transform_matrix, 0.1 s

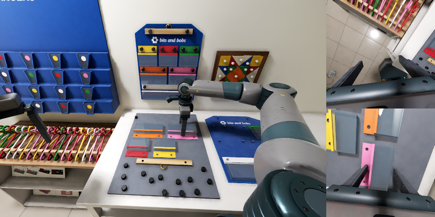R 539 -477 831, 0 0 -100, 79 -61 0, 91. L 608 155 1018, 0 0 -100, 0 -100 0, 128. Base. Head -35 33. Camera 128 -53 1344, 69 -48 -55, -57 -82 0
right matrix: 0.608 0.794 0.001 0.539 0.794 -0.608 -0.001 -0.477 -0.001 0.001 -1.000 0.831; gripper: 0.091
left matrix: 1.000 0.001 -0.002 0.608 0.001 -1.000 0.002 0.155 -0.002 -0.002 -1.000 1.018; gripper: 0.128
base: 0.000 0.000 0.000
head: -0.611 0.575

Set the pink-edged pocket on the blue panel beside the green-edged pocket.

right matrix: 0.608 0.794 0.002 0.539 0.794 -0.608 -0.001 -0.477 0.000 0.003 -1.000 0.829
left matrix: 1.000 0.001 -0.001 0.608 0.001 -1.000 0.001 0.156 -0.001 -0.001 -1.000 1.018
head: -0.609 0.576
